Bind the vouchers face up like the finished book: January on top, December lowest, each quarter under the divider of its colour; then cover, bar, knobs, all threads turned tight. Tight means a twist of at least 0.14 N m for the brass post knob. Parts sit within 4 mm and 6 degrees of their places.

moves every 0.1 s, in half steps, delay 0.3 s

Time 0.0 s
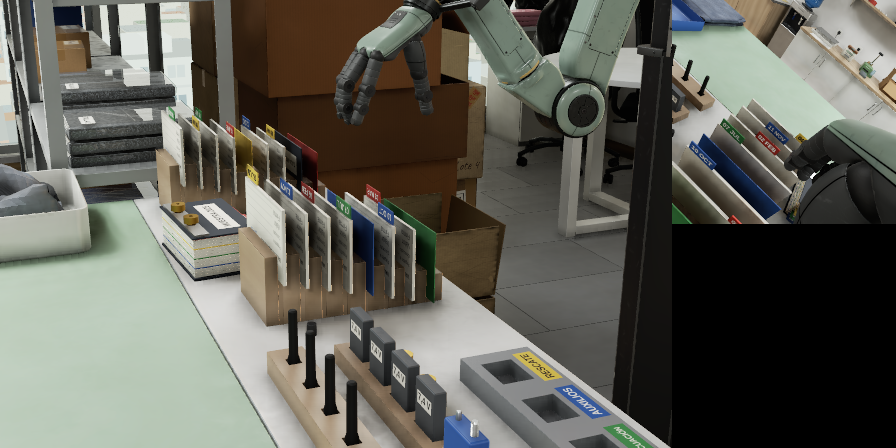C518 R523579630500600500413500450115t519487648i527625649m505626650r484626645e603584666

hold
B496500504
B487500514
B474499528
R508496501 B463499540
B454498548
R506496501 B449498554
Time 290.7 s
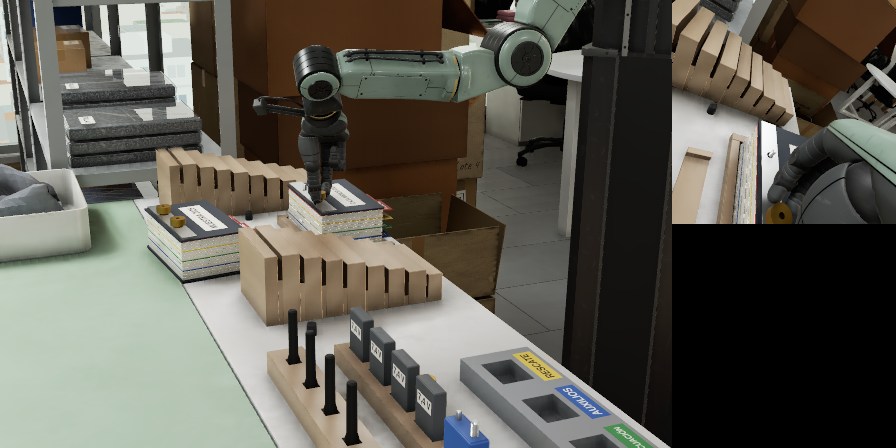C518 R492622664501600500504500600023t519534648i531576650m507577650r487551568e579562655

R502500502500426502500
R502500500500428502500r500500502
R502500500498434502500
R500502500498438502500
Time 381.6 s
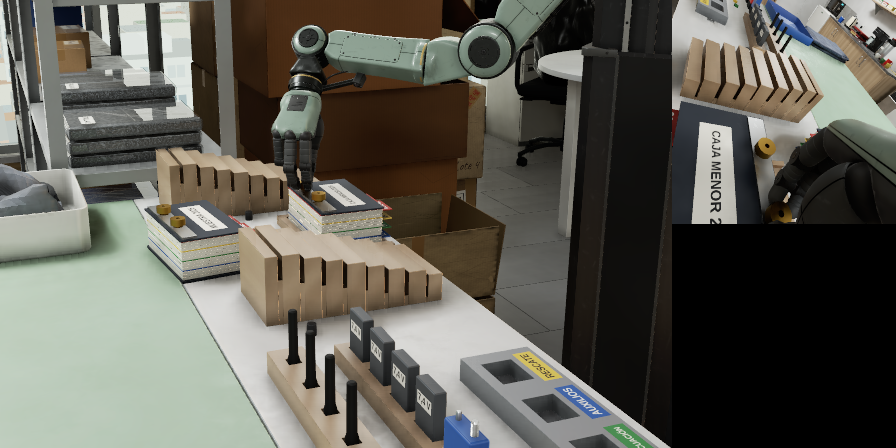C518 R486622684500600500466500406014t519540648i530574649m507573649r487549573e573564687

R500500498502572502500r500501498
R500500498500568500500i497486495r500502498
R500500498500566500500t504529488i497487495m499486494
R500500498502564500500
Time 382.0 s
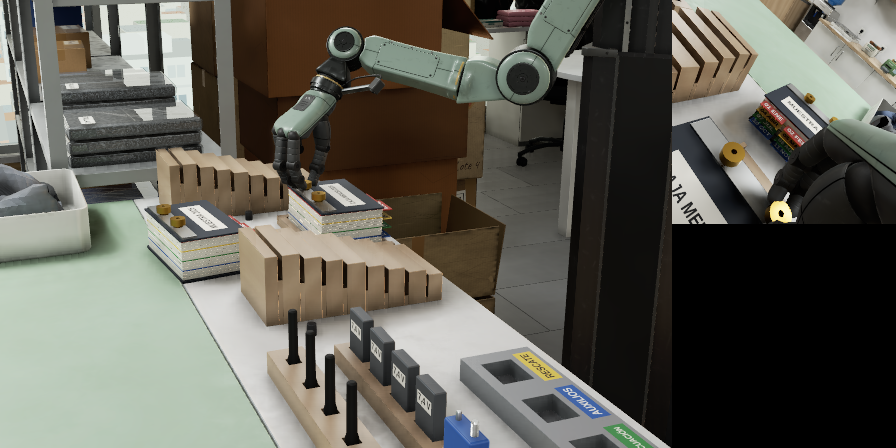C518 R486622684500600500416500446014t519540648i531573649m508573649r487550569e592576679

R500500498502562500500t503528489
R498500498502560500500
R498500498502560500500
R498500498502560500500
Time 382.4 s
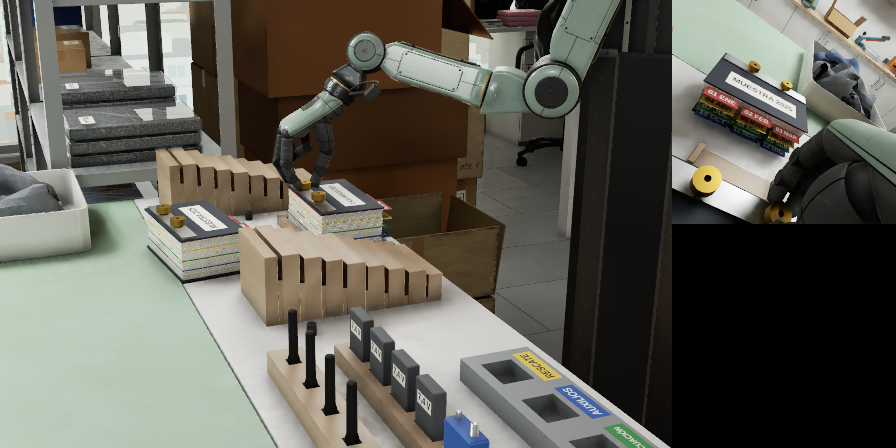C518 R486622684500600499401500488014t519540648i531573649m508573649r487552567e598578675

R498500498502562500500t504527490i498488496m499487494
R498500500502562500500
R498500500502564498500
R498500500500566498500
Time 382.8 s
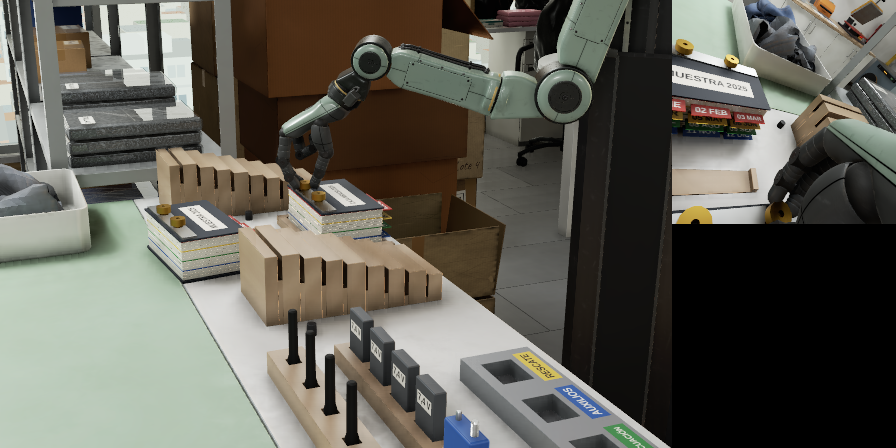C518 R486622683500600499406500533014t519540648i531573649m508573649r487552567e601579670

R498500500500568498500t504526490
R498500500502572498500
R498500500502576498500
R498500500500578498500
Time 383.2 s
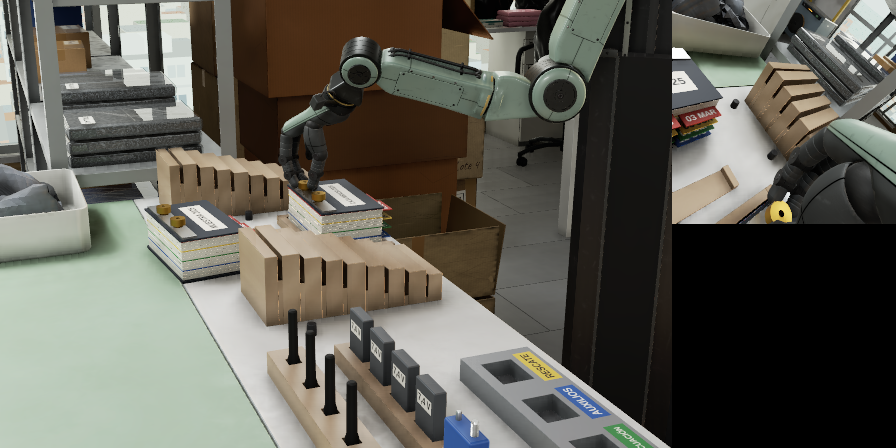C518 R486622683500600499432500574014t519540648i531573649m508573649r487552567e595577667

R500498502500574498500t507523492i497490497m500488495
R500498502500566498500t509524491i497490496m500486494
R502498502500546498500t510526490i497489496m499485493
R502498500500520500500t511526490
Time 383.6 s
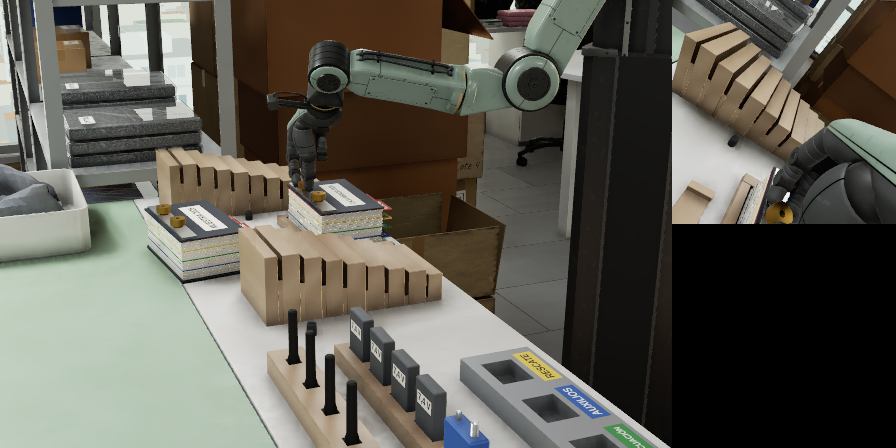C518 R486622683499600500483500598013t515541647i531573649m508574650r487552567e581571662

R504498501500506500500
R504498501t514527490
hold
R504498501500508500500
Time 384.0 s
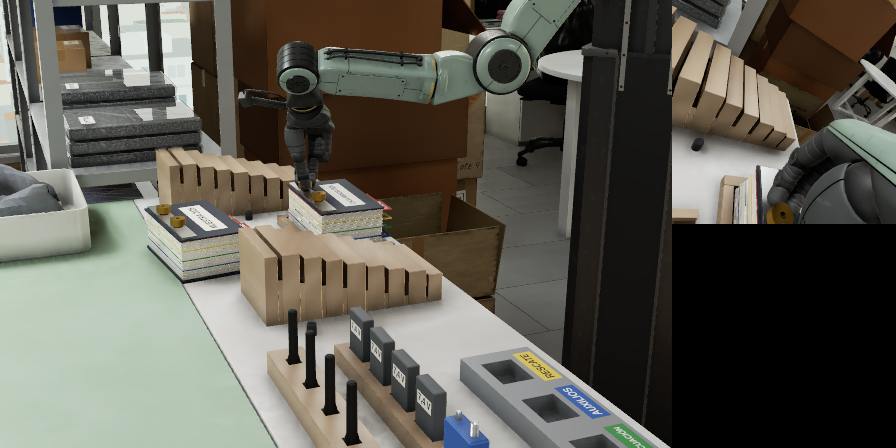C518 R485622683500600500516500599014t512541647i531572649m508575650r487552567e570564661

R504498501500524500500t515527489m500484493
R504498501500526500500
R500498500498514500500t516528489i497488495
hold
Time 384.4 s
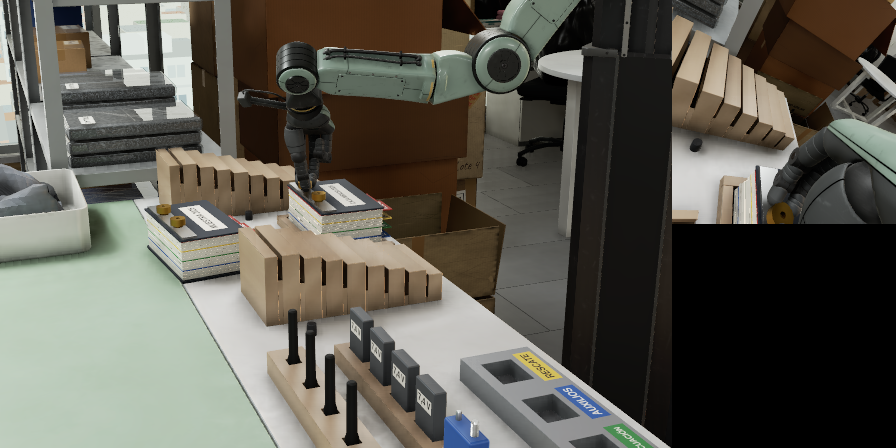C518 R485622683499600500519500598014t513541647i531572649m507575650r487552567e570564661

Ri497485495m499489495
R496498501500500500500t514528489m499489495
Rt508515496i498492498m500495498
Rt499500500i500500499m501500500
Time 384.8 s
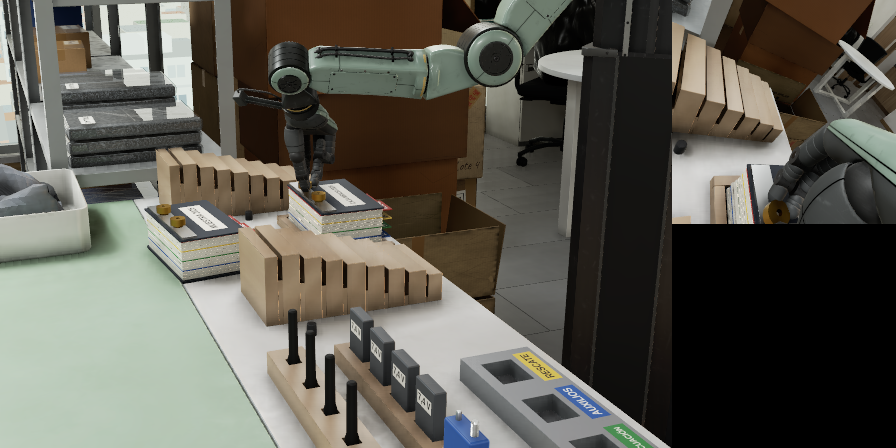C518 R486622683500600500530500595013t515541647i531574649m508571648r487552567e566561661

Rt500499500i500501500m500501500
Rm500501500
R494498501t501500500i500501500m500501500
Rt501500500m500502500
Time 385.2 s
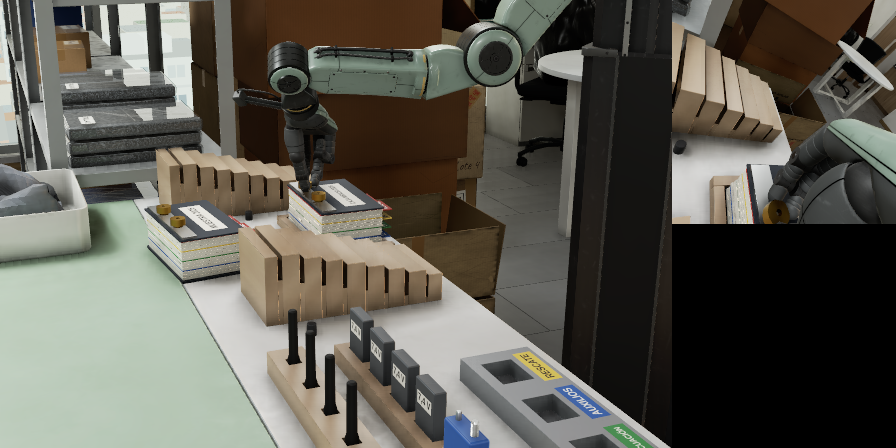C518 R486622683500600500530500595014t515540648i531575649m508571649r487552567e566561661

Rt502495500i500505500m501506500r500500501
R496498501t504489500i500509500m501513500r500498505
Rt505484500i500512500m500517500r500498506
Rt503486501i500513501m500515501r500499506
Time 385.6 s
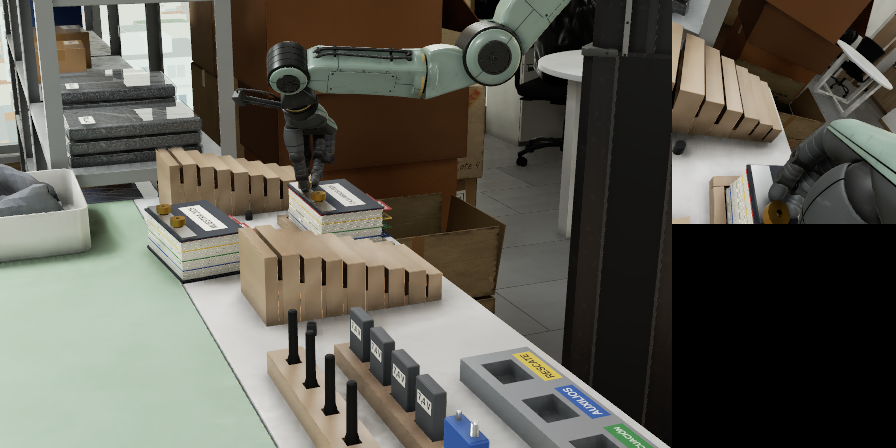C518 R486622683500600500531500595018t514538648i531577649m508573649r487552567e566561661

Ri500510501r500499507
Ri500505501m500503501r500499506
Ri500501500r500498505
Ri500499500
